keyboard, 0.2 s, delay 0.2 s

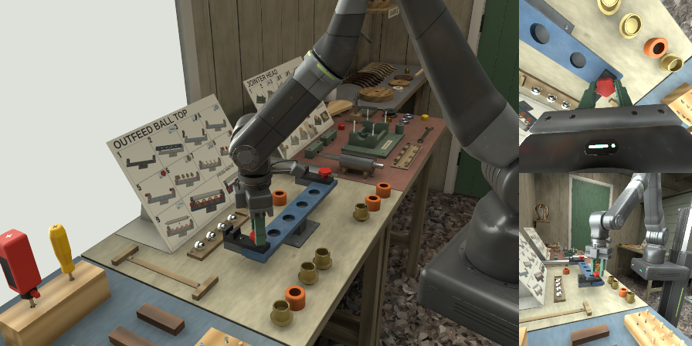R -26 534 789, 0 100 0, 19 0 -98, 33. Base. Camera 633, -2 44 90, 100 4 0

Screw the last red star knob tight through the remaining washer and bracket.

> z12
